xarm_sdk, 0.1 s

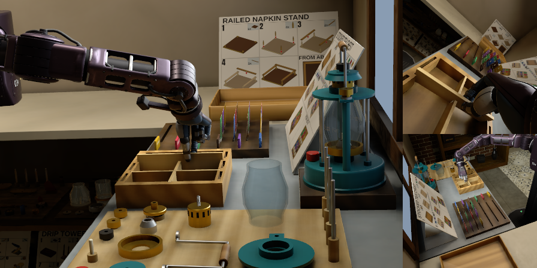R 511 -343 882, -2 1 -100, 34 94 0, 2, tips 13 30 105, 20 43 106, 5 46 105, -9 36 47, -18 35 43. Base. Camera 402 -1701 1263, 10 97 -24, 99 -12 -6
arm.set_servo_cartesian([510.7, -342.8, 881.6, 179.7, -1.2, 160.2])
arm.set_gripper_position(19)
arm.move_thumb(12.9, 30.1, 104.8)
arm.move_index(19.7, 43.4, 105.8)
arm.move_middle(5.5, 45.7, 105.4)
arm.move_ring(-8.6, 36.1, 46.7)
arm.move_little(-18.1, 34.6, 43.0)
base.move(0.0, 0.0, 0.0)

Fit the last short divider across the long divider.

arm.set_servo_cartesian([510.7, -343.2, 877.8, 179.7, -1.2, 160.1])
arm.set_gripper_position(0)
arm.move_thumb(16.4, 41.1, 101.1)
arm.move_index(17.8, 35.7, 102.8)
arm.move_middle(4.6, 42.6, 103.6)
arm.move_ring(-8.8, 35.5, 47.1)
arm.move_little(-17.8, 34.6, 43.1)
base.move(-0.1, -0.1, 0.0)
